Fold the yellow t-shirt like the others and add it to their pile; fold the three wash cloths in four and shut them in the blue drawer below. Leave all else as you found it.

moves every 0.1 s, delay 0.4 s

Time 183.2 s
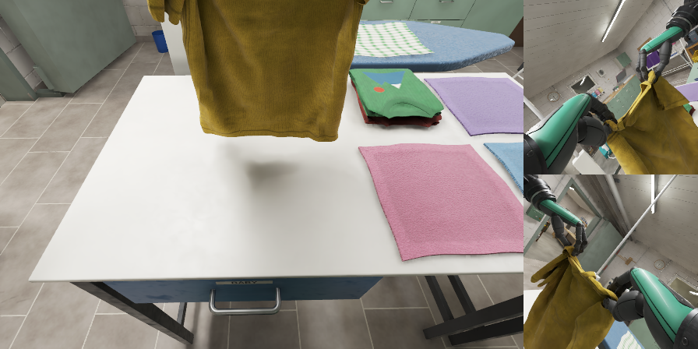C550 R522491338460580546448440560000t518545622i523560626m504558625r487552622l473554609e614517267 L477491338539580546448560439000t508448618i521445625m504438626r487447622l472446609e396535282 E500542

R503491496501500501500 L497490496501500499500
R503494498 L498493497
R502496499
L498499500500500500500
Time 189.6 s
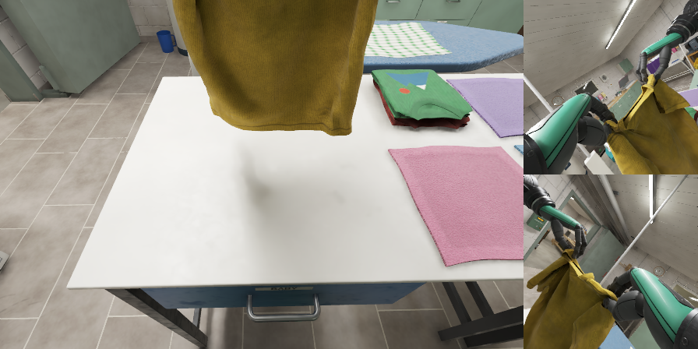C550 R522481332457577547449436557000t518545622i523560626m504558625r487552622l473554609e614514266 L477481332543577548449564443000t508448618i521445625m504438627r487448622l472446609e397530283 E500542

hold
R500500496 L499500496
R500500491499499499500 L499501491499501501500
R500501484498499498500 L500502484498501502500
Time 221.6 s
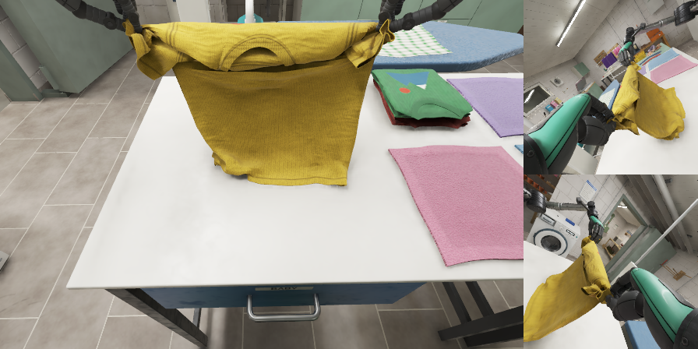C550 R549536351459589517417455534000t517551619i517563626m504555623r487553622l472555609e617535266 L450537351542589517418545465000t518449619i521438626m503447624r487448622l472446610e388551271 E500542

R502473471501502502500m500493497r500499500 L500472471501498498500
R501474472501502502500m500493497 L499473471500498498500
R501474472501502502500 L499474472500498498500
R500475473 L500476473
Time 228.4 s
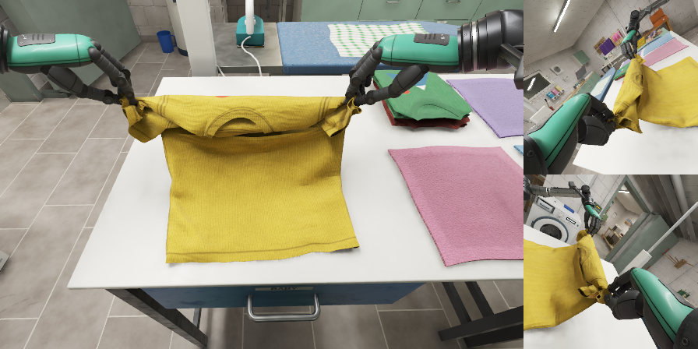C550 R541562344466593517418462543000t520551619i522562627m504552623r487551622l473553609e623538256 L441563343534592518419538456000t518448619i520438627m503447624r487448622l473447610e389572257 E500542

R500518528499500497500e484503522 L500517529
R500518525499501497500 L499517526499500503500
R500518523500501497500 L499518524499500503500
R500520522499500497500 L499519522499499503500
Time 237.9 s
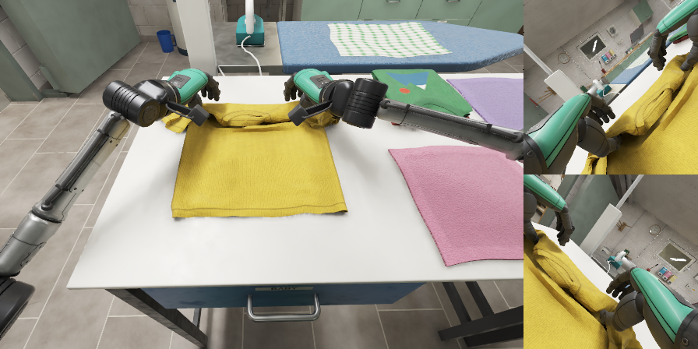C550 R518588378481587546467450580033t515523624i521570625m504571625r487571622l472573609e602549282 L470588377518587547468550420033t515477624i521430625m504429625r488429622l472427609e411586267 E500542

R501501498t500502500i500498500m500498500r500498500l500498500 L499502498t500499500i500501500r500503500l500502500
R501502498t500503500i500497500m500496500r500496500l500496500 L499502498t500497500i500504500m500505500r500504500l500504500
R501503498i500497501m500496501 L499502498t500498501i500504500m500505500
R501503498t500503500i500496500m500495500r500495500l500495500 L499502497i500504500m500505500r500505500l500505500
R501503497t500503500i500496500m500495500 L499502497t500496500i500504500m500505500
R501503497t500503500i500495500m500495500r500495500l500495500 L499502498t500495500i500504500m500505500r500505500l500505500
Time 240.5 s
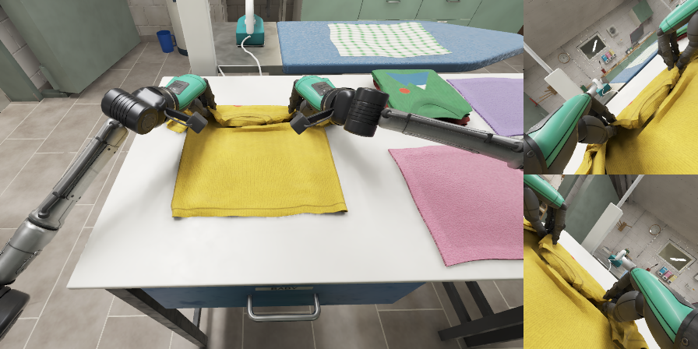C550 R519591376481587546467450580000t516537625i522551626m502550627r488547621l473549610e603551281 L469590375518587547468550420000t515459625i522446626m502453625r487453622l473451610e410587265 E500542

R500494501499499500500e500491502 L500494501499501500500
R501489502498498499500 L500490502498502500500
R501485503498498499500 L499487502497502501500
R501484502497498499500 L499486502497503501500
R501483503497497499500 L499484503497503501500
R501484504497497498500 L499485503498503501500
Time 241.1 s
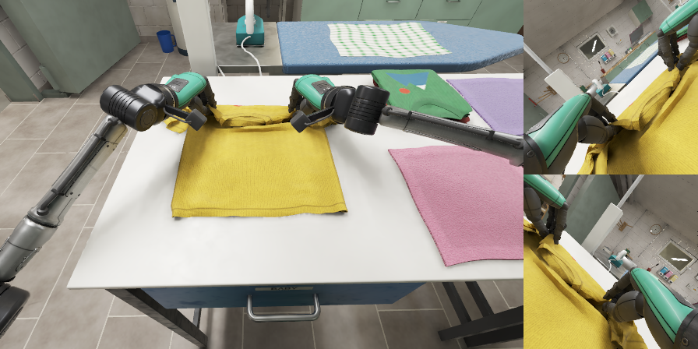C550 R519589376481587545466451580000t516537625i521551626m503550627r488547621l473549610e603550281 L469589376519587546467549419000t516458625i522446627m502453625r487453622l473451610e410587265 E500542

R501487505498497499500 L499487504498503501500
R501489506498497499500 L499490506498503501500
R502492508498496499500 L499491509498503501500
R502492512499496499500 L499493512499504501500
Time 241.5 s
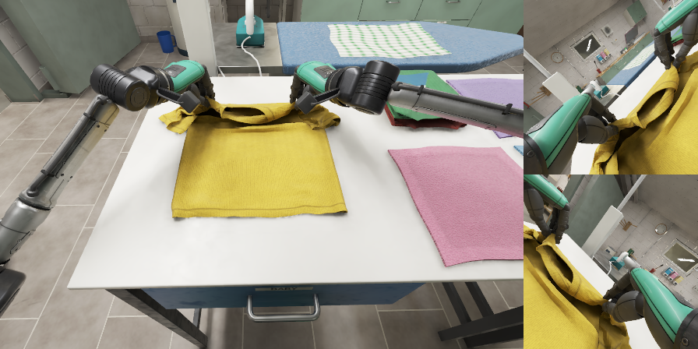C550 R520583377481589541462455581000t516537625i521552626m503550627r488547621l473549610e603544282 L469583377519589541464546419000t516458625i522446627m502453625r487453622l473451610e409583269 E500542

R503493516499497499500 L498493515499504500500
R502493518499497500500 L498493517499504500500
R502493518499496500500e490487508 L498493518499503500500
R503495517499496500500 L499495517500503501500
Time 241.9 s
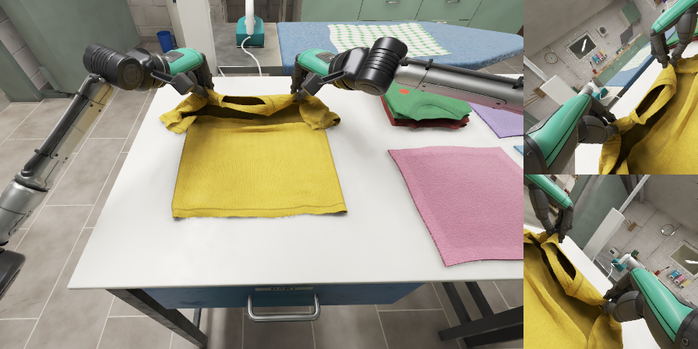C550 R520579380480590538458457580000t516537625i521552626m503549627r488547621l473549610e602539284 L469579380519590538459543419000t516458625i522446627m502453625r487453622l473451610e409579274 E500542

R503494516 L499496515500503501500
R502497511500498499500 L499496512500502500500
R502498507 L499497508500501500500
R501499504
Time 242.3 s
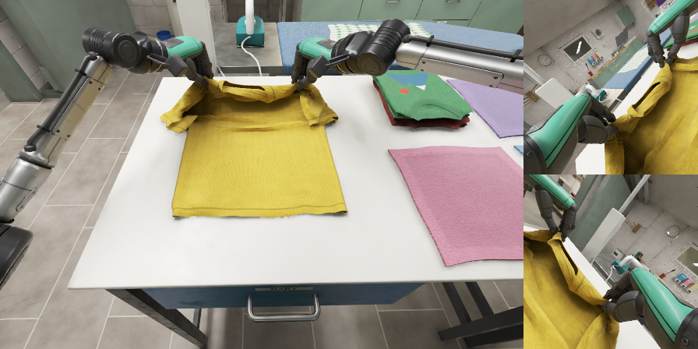C550 R521576387479591535453459578000t516537625i521552626m503549627r488547621l473549610e598535287 L468577387521591536455541421000t516458625i522446627m502453625r487453622l473451610e412574279 E500542

hold
hold
hold
hold
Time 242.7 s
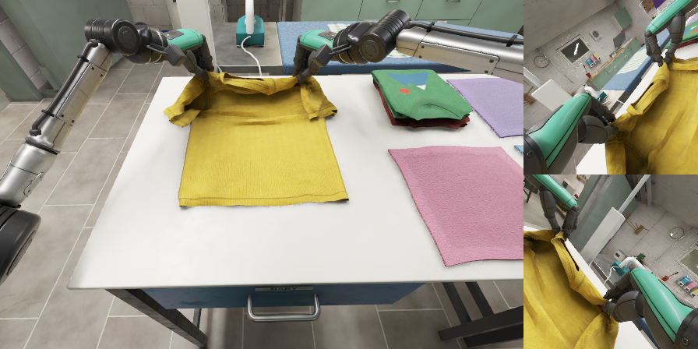C550 R522575391479591535451459577000t516537625i521552626m503549627r488547621l473549610e595533289 L468576391521591535452541422000t516458625i522446627m502453625r487453622l473451610e414571283 E500542

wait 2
R500499499
hold
R500499500 L500500501
R500501502 L499501503
R500503505 L499503505
R501506509 L499506509
R501509513500501501500 L499508512500499499500
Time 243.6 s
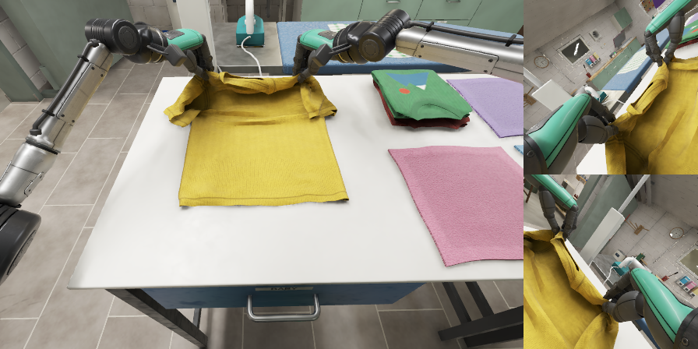C550 R522575392479591535451459577000t516537625i521552626m503549627r488547621l473549610e595533289 L468576391521591535452541422000t516458625i522446627m502453625r487453622l473451610e415571283 E500542

R501511515501501501500 L499510515501499499500
R502511516 L499512516
R501512517501501500500 L499512517501499500500
R501511517502502501500 L499512516502498500500
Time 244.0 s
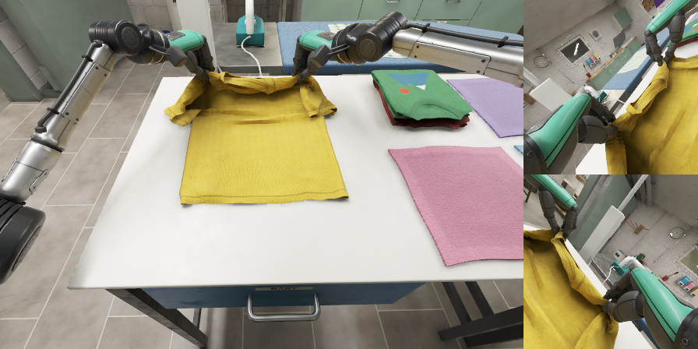C550 R522577394478591535451459577000t516537625i521552626m503549627r488547621l473549610e593534290 L467577394521591535452541422000t516458625i522446627m502453625r487453622l473451610e416571284 E500542

R501512514 L499511514502498499500
R501510512502501500500 L499511512501498499500
R501510510501502500500 L499509510501498499500
R501509508501502501500 L500510507502498500500
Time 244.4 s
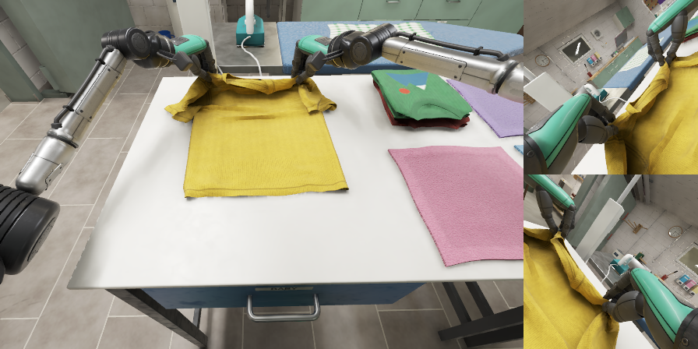C550 R522583402478591536453458578000t516537625i521552626m503549627r488547621l473549610e586539294 L467583402522590537454543422000t516458625i522446627m502453625r487453622l473451610e421569287 E500542

R500510506501502501500 L500510506502498500500
R500509505502502501500 L500509505501498500500
R500507505502502500500 L499506505502498499500
R501505505502501501500t505540479m503487493 L499505504t505461478m503510494
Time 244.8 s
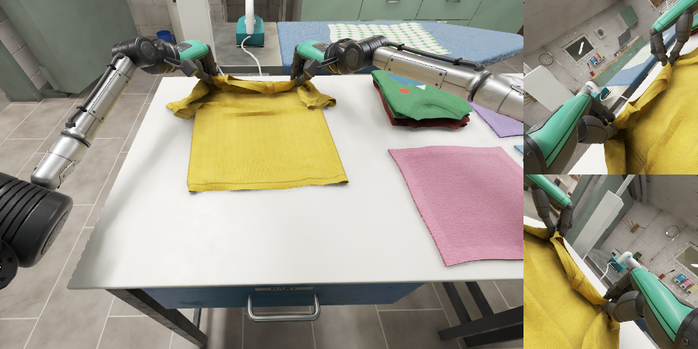C550 R522587406478590538455456578000t516537625i521552626m503549627r488547621l473549610e583542295 L467587406522590538456544422000t516458625i522446627m502453625r487453622l473451610e424569289 E500542

R501502505502501501500t503530486i498483492m502493495r499503501l499503500 L499503504502499499500t503472486i498518492m502505496r500497500l499497500
R501501504503500501500t500515495i499495497m502499497r499505500l499505500 L500500504502500499500t501488495i498509496m502500499r500496500l500496500
R500499503503500501500t499497499i499506499m501509499r499511500l499511500 L500499503503500499500t498506500i497497499m500489501r500492500l500491500
R499499503503500502500t499501500i499501499m501505500r500505500l500505500 L500500503503500498500t497504500i493501499m501494501r500496500l500496500
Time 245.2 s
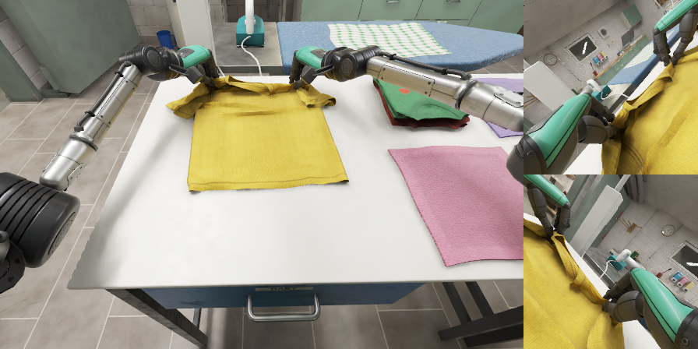C550 R522590409478589540458454578000t516537625i521552626m503549627r488547621l473549610e580544296 L467590408522588541459547422000t516458625i522446627m502453625r487453622l473451610e426569289 E500542

R499499503503500502500t498494501i500505499m501509500r500508500l500506500 L501500503503500498500t497510500i496498498m501489501r500492500l499493500
R498499504503500502500t499496500i500503499m501505500r501504500l501504500 L502499504503500498500t498506500i498499499m501496500r500497500l500497500
R498499505503500502500t499490500i500509499m500508500r500508500l500509500 L502499505504500499500t499510500i499492499m500493500r500492500l500492500
R498500506503501501500t500497500i500502500m500501500r500502500l500503500 L501499506504499499500t500503500i501496500m500498500r500496500l500496500
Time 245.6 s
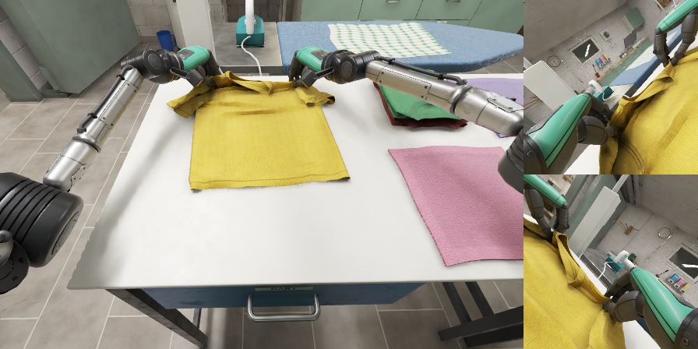C550 R522590410476587544459450576002t516538624i521557626m503554625r487555621l472557609e579546296 L467590410523587544460550423000t517459624i523443626m503447625r487447621l473444610e427569289 E500542

R498499508504501501500t500494500i500505501m500505500r500506500l500506500 L501499508503499498500t501506500i501492501m500493500r500492500l500493500
R497498510504502502500t500497500r500503500 L502499509503498498500t501502500i501497501m500497500r500496500l500496500
R496500510503502502500t500495500i500505500m500506500r500506500l500506500 L503500510503498498500t500505500i500494500m500494500r500494500l500494500
R497499510503502502500t500498500i500502500m500502500r500502500l500502500 L503499510504498499500t500502500i500498500m500498500r500498500l500497500
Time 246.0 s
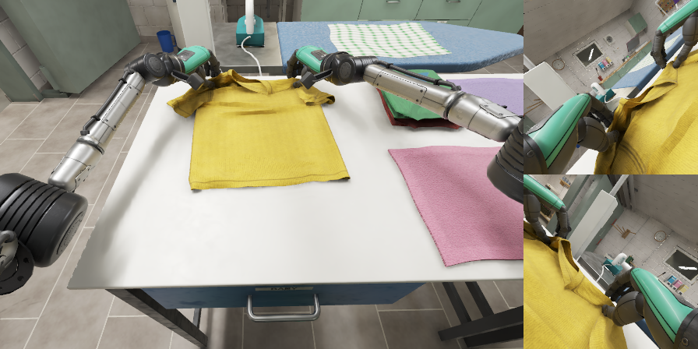C550 R522590412474584547460446574016t515531624i521563625m504562625r487562621l472564610e578548296 L468590412525584548461554426014t514468624i520440625m504439625r487440621l472438610e428570289 E500542

R498499509503502501500t500496500i500503500m500503500r500503500l500503500 L503498509503498499500t500504500i500496500m500496500r500496500l500496500
R498499508503502501500t500496500r500502500 L502499507502498499500
R498498505t500495500i500503500m500503500r500503500l500503500 L501499505502498499500t500504500i500497500m500496500r500497500l500497500
R499498503501501501500t500496500 L501497504i500498500
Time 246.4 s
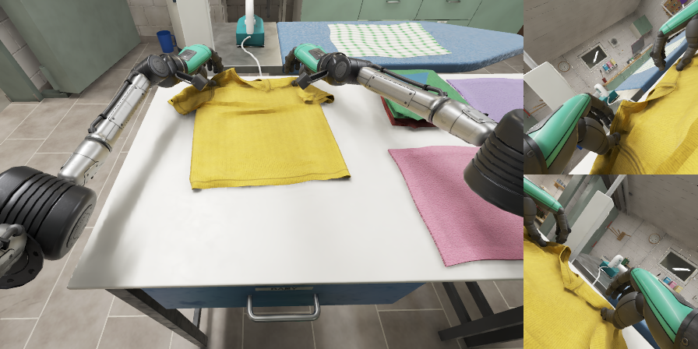C550 R520590416474581552463442573025t515527624i521567625m504567625r487567621l472570610e573551297 L468590416526581552465558427024t515472624i521434625m504434625r487433621l472431610e431568291 E500542

R499493501 L501493501
R500489500 L500488499
R501482498500500499500t501500500e512478503 L499484497499500500500
R501479496499500499500t500502500 L498479497498500501500
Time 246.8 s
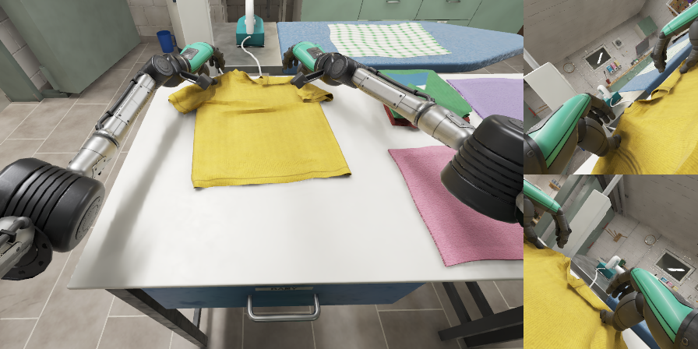C550 R520589419474579555466439572032t515523624i521570625m504570625r487570621l472572610e568554297 L469590419526579556467561428031t515476624i521430625m504430625r487430621l472428610e435566293 E500542

R503478495498500499500t500502500 L498477496498500501500
R503480493497500499500t500501500i500501500m500501500r500501500l500501500 L498479494498500501500t500501500i500499500m500499500r500499500l500499500
R505483489496499498500 L497483488497501501500
R507486482496498498500t500498500i500502500m500502500r500502500l500502500 L495486482496503502500t500502500i500498500m500499500r500498500l500498500
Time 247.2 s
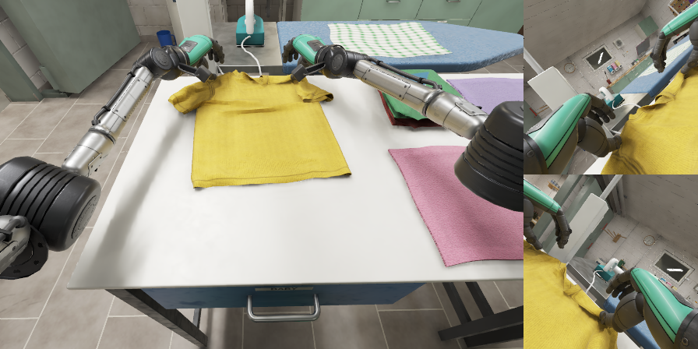C550 R520584419474579555466439572034t515521624i521570625m504570625r487571621l472573610e570550298 L469584418525579555467561428033t515477624i521430626m504429625r487429621l472427610e433566292 E500542

R509488471495496498500e534480488 L492487473495504502500
R511487463494495498500t500498500i500502500m500502500r500502500l500502500e539479484 L491487464495506503500t500502500i500498500m500498500r500498500l500498500
R512488458493493497500e540482480 L490487458494507503500e466508483
R512490456493493496500t500498500i500502500m500502500r500502500l500502500 L489489457493507503500t500502500i500498500m500498500r500498500l500498500
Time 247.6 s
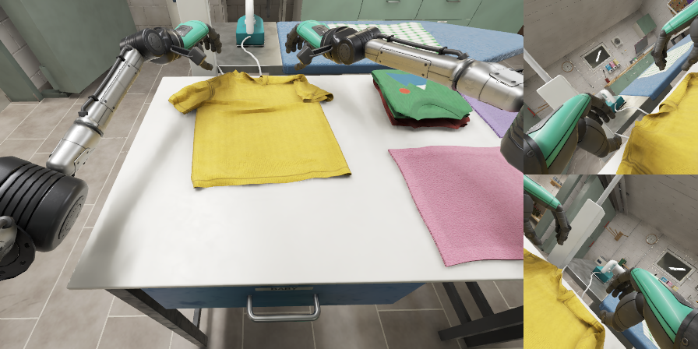C550 R521576416475582551464443574034t515522624i521571625m504571625r487572621l472574610e576539298 L468577415524582552466557426035t515478624i521429626m504428625r487428622l472426610e430565292 E500542

R511490458494493497500 L489490459494507503500
R510492462495493497500t500498500i500502500m500502500r500502500l500502500 L491493463495507503500t501502500i500498500m500498500r500498500l500498500
R507494471496494498500 L493495472496506503500
R504496481497496498500 L495496482497504502500
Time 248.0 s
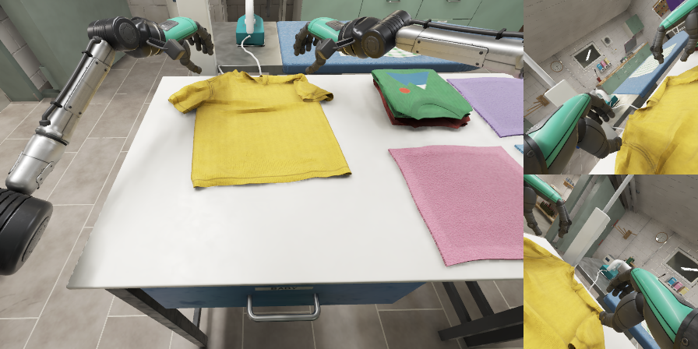C550 R526572401475587543456450575038t515520624i521573626m504574625r487574622l472576610e590531292 L464572400525587544457550425039t514480624i521427626m504426626r487426622l472424610e418569286 E500542

R502498491498498499500 L497498492
hold
L500500500499500500500
hold
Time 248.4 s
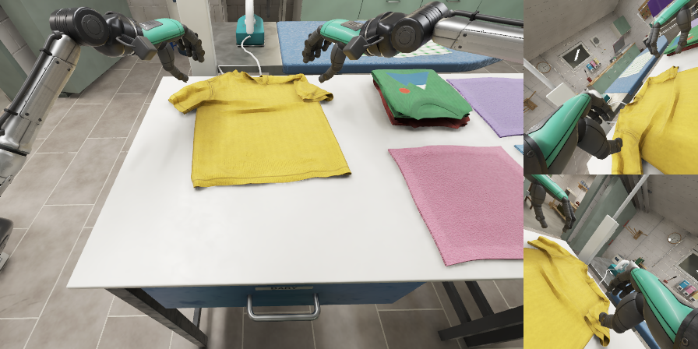C550 R530569386476590536448457574042t515518624i521576626m504576625r487576622l472578610e603528283 L460569386524590536449543426043t515482624i521424626m504424626r487424622l472422610e407570280 E500542

hold
hold
Ri500499500m500499500r500499500 Li500501500m500501500
R500500497499499500500 L501500497500501500500
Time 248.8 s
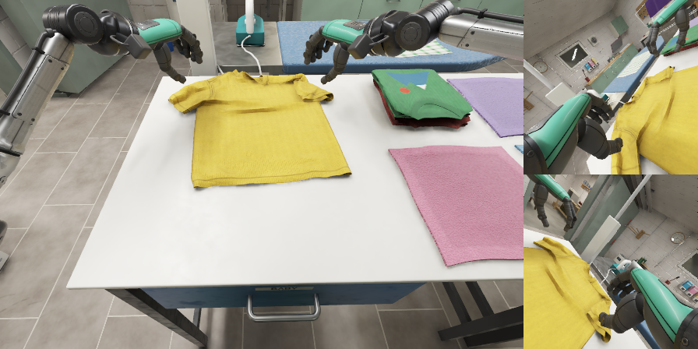C550 R530569385476591535447458574042t515518624i521576626m504576625r487576622l472578610e604528282 L460569385524591535449542425043t515482624i521424626m504424626r487424622l472422610e407570279 E500542

R500500494499498499500t500501500l500499500 L502500493499502500500t500499500r500501500l501501499
R501501489498495498500 L504501488497503501500
R501502484497493498500i500499500r500499500 L505502483496505503500i500501500m500501500l500501500
R501504480495491497500t500501500m500499500 L507504477496507504500t500496500i500503500m500502500r500501500
R501504476495490496500m499500500r500499500l501499500e507501493 L509504473495508504500t500499500i500501500l500501500
R501505472495488495500t500505500i500497500m500499500e508500492 L510505469494508504500t500497500i500502500
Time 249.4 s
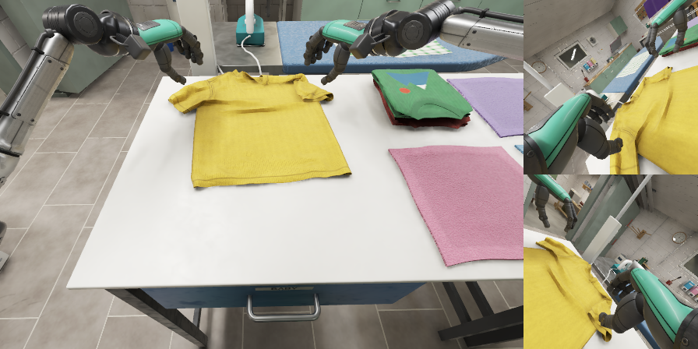C550 R530569384476591533446459574041t515518624i521575626m504575625r487575622l472578610e604529282 L461569383524591534447542426042t515482624i521425626m504425626r487424622l472423609e407570279 E500542

R502505470494487494500t500501500i500499500r500499500l500499500 L511505467494509505500t500501500i500501500r500501500l500501500
R502507468494486493500t500504499i500497499m500498499 L512507464494510506500t499500500i500501500
R502506468494485493500t500499500i500499500m500498500r500498500 L512506463494511507500r500502500l500501500
R501508467494485493500t500499500r500499500l500499500 L512508462493511507500t500499500m500501500
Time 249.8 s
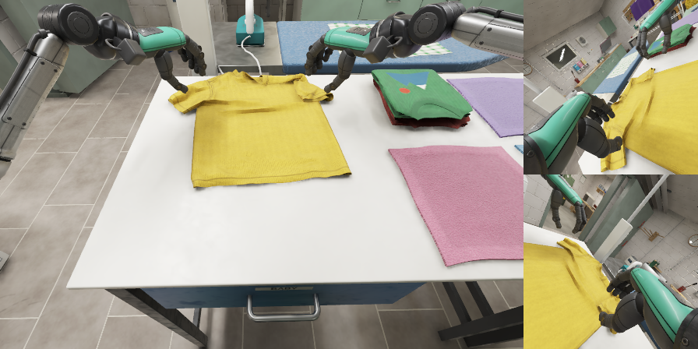C550 R531571376476594525436465569040t515519624i521574626m504574625r487574622l472577610e607530279 L463571375522594527439535429037t515479624i521427626m504427626r487425622l472424609e404570277 E500542

R501508466495485493500t500499500r500499500 L512508463493511507500m500502500l500501500
R501508467495486493500l500498500e504498495 L512508464494510507500t500496500i500503500
R501508469496486493500r500499500e503496496 L512509465495510506500t500499500i500501500r500501500l500501500
R501509471496487493500t500504500i500497500m500499500 L511510467495509506500t500497500i500502500m500502500
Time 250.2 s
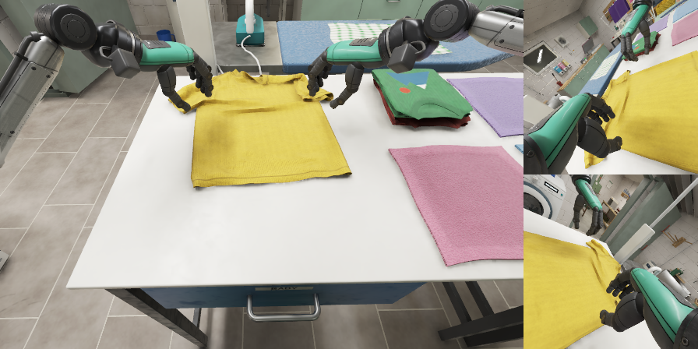C550 R532573363482597514421477557034t515523624i521571625m504573625r487573621l472576610e610530276 L468574360517597516428524435037t515479624i521428626m504427625r487427622l472425609e401570274 E500542

R501510473497489493500t500501500i500499500m500498500r500499500l500499500 L510510470496508506500t500501500m500501500r500501500l500501500
R501509477498491494500t500503500i500498500m500499500r500499500 L509509475497507505500t500500501i500500499l500501500
R501509481498492495500t501507499i500496499m500497499r500499500l500499500 L507509480497506504500t499500500i500501500m500501500r500501500l500501500
R501509487498494497500t500500501i500500499m500499500r500499500 L505509486498504503500t500499500i500499500l500501500
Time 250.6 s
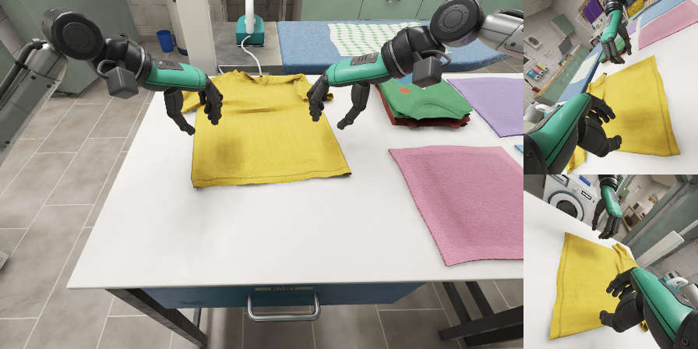C550 R533578348491600504408490538034t515522624i521571625m504572625r487572621l472574610e612530273 L473578342508599506416510447033t515477624i521430626m504429625r487428622l472426609e399571272 E500542

R500509492499496498500i500501500 L503509491499503502500i500500501
R500511496t499496501 L501511496499501501500
R500512498t500499500 L500512498
R500513500 L500513500
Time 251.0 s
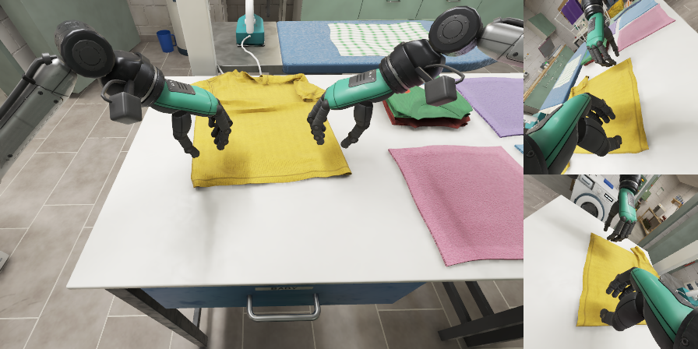C550 R533581339498600501404498527028t515526624i521568625m504570625r487571621l472573610e613531272 L476581333502600501411503454032t515477625i521431625m504430625r487429621l472427609e399571271 E500542

R500513500 L500514500i500500499
R500514500 L500514500
R500513500 L500513500
R500509500 L500510500
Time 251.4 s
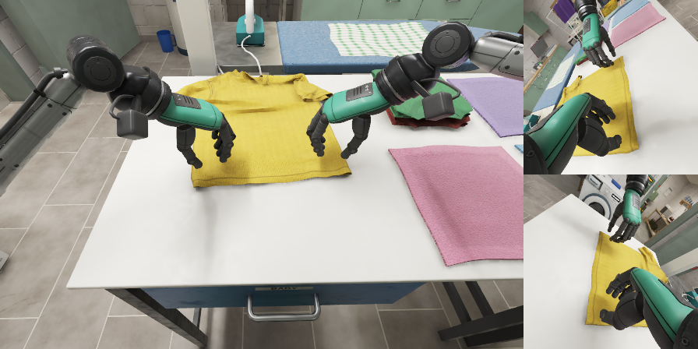C550 R534586337500600500403500524030t515524625i521569625m504570625r487570621l472573610e613532272 L476586331500600500410500456031t515476624i521430626m504431625r487429621l472428609e398573269 E500542

R500506499 L500507500
R500503500
L499502499m500499500
R499502498 L499502498
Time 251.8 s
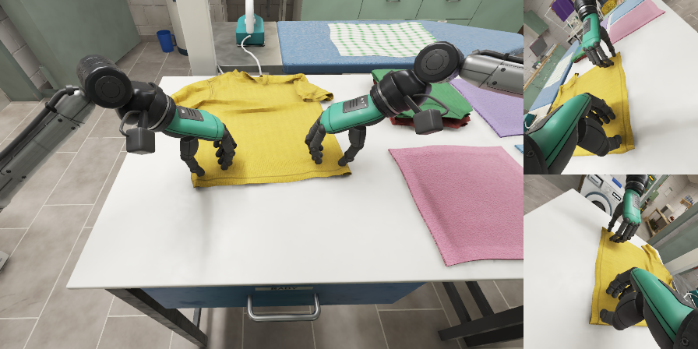C550 R534591337500600500403500524030t515524625i521569625m504570625r487570621l472573610e613534272 L476592331500600500410500456031t515476624i521431625m504431625r487429621l472428609e398574268 E500542

R499501495 L498502496500501500500i500500501
R499501490500501500500e504496494 L497502492m499499500
R499501486 L497502488499501500500
R498501481500501500500i500501500 L496502484499502501500t501502500
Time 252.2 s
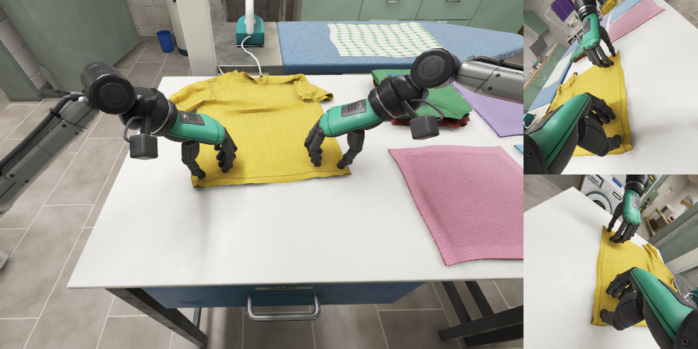C550 R534593337500600500403500524030t515524625i521569625m504570625r487570621l472573610e613535273 L476593331500600500410500456030t515476624i521431625m504431625r487429621l472428609e398575267 E500542

R497502479499502500500t501499499 L494502482
R497501477499502500500 L493502480500502500500m501501500
R497501475500502500500t501499500 L493502479499502500500
R497501473500502500500 L493502477499503501500
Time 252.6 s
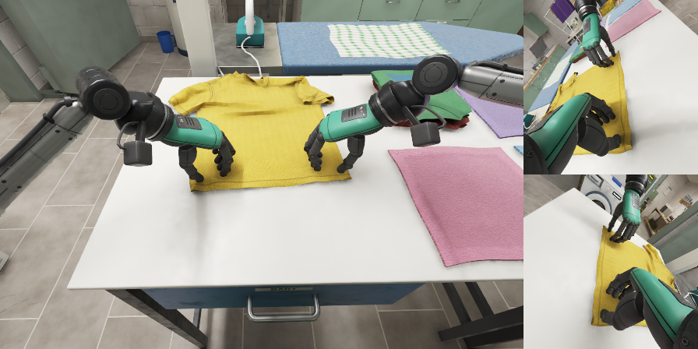C550 R533593334500600501403500525030t515524625i521569625m504569625r487570621l472573610e614534271 L475594328501600500410501456030t515475624i521430626m504430625r487429621l472428609e396575265 E500542

R497501472500503500500t500502500i500499500r500495500l500495500 L493502477499503501500i501501499
R497501473t501508499i500496500m500498500r500494500l500494500 L493502477499503501500
R497501474499502500500t501511498i500494499m500497499 L493502478
R497501475499502500500t501508498m500497499r500497500l501497500 L493502479500502500500t500500501i500501500
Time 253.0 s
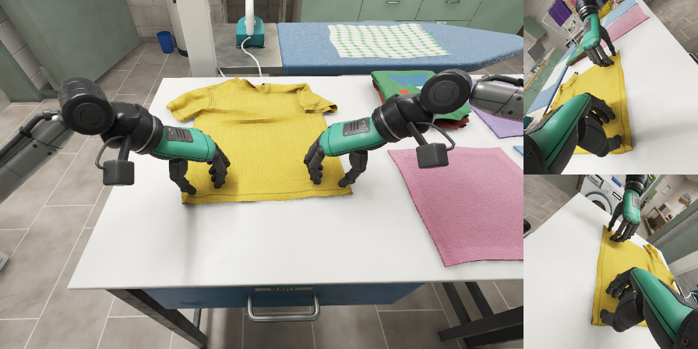C550 R532593325500600500404500527031t515524624i521570625m504569625r487570621l472573610e618534265 L473594321501600501409501459032t515477624i521430626m504430625r487429621l472428609e391574259 E500542

R497501477499502499500t500502500m500497500r500497500l501497500 L494501481499502500500t500497500r500505500l500505500
R498500481500502499500t500497501i500499500 L495501483499502501500t501493499i499504500m500502500r500506500l500506500
R499500484t500496501 L495502486499502501500t501491498i499506499m500503499l500505500
R499500488499501500500t500497501r500498500l500498500 L496502489t501495499i500505499r500503500l500503500
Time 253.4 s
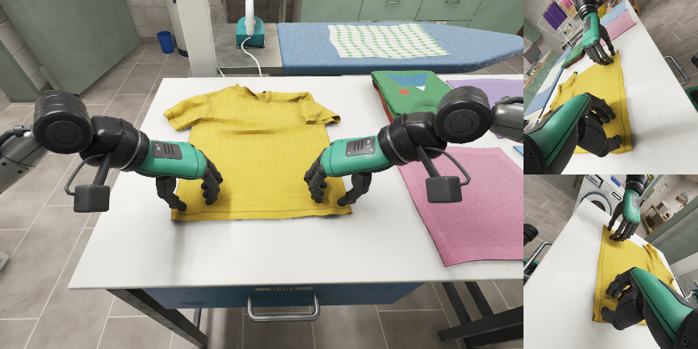C550 R531593314499600501405499531022t515531623i521567625m504568625r487565621l472567610e621534259 L470594312500600500408500462032t515476624i522430625m504430625r487429621l472428609e386571253 E500542

R499501493t500498501 L497501493t500499500i500503500m500502500r500502500
R500501497t500498501 Lt500503501i500502500l500502500
R500501499500500500500 Lr500502500
Lm500501500l500502500
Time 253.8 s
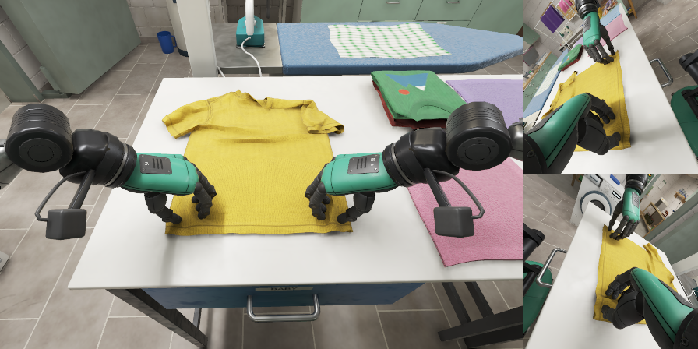C550 R530593306500600501406500533019t516531623i521566625m504566625r487562621l473565610e623535255 L468594305500600500407500464024t515470623i521431625m504432625r487435621l472433609e382567248 E500542

Rl500499500 Lt500502500
Lr500501500
R501500500t500498500
R501496500 L499497499500501500500
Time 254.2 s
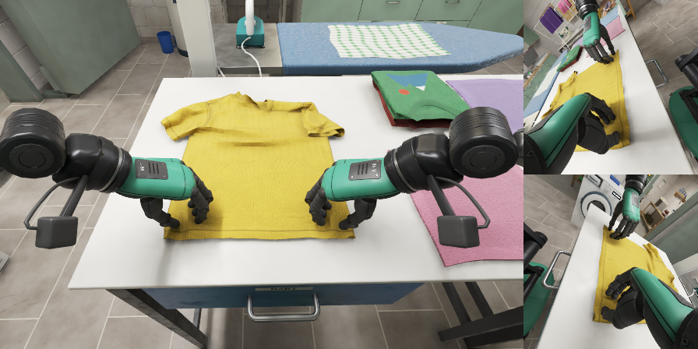C550 R529593304500600500406500534021t515529624i521565625m504566625r487561621l473563610e624535254 L468594304500600500406500465023t515470624i521432625m504433625r487437621l472436609e381566246 E500542

R501491501 L499493499
R502484502500501500500 L500486500500501500500i500501500
R502479503t500497501i500504501m500504501r500509500l500508500 L501481500500502500500t500504500i500497500m500497500r500491500l500491500
R502479504500501500500i500505501 L502481500
R502482505500501500500t500497500l500508500e501492500 L503484500500502500500
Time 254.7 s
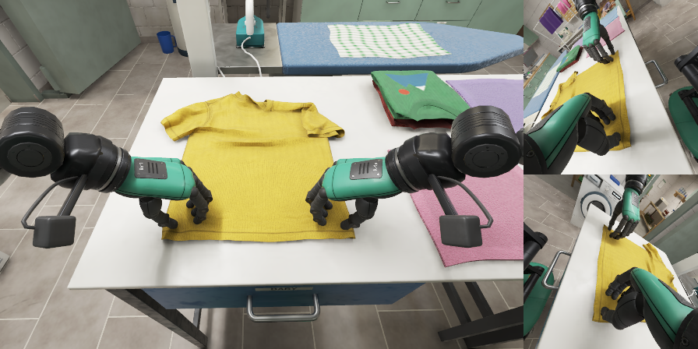C550 R530593304500600500406500534022t515528624i521565625m504565625r487561621l473562610e624535253 L468593303501600500406501466024t515472624i521433625m504434625r487439621l472437609e381566246 E500542

R500487509500502501500t500498500i500503500m500503500r500504500l500505499 L504488500500503500500
R499491514501502501500t500499500i500501500m500501500r500501500l500502500 L504491500500504500500
R497493521501503503500t500498500i500502500m500502500r500502500l500503500 L505492500500504500500
R495495527502504504500i500501500 L507494500500505500500
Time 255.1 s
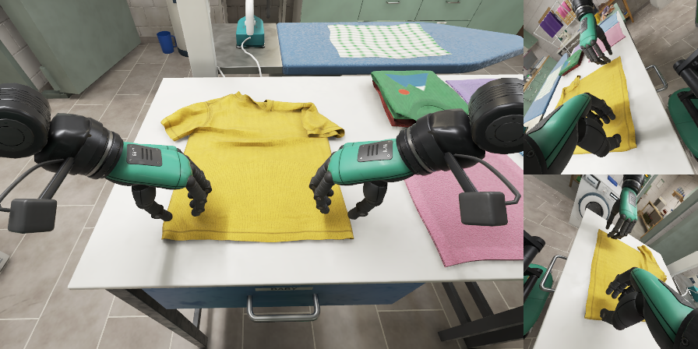C550 R531584305500600500406500535029t515525625i521569626m504569626r487569621l473570610e624532253 L468585303500600500405500468030t515475624i521431625m504431625r487430621l472428609e382565250 E500542

R494495535503506506500t500497500i500502500m500502500r500503500l500502500 L510495500500505500500
R493495541503506507500t500498500r500502500 L511496500500506500500
R492495545504507508500t500498500i500502500m500502500r500502500l500502500 L512497500500505500500
R490496548505507508500 L513498500500505500500
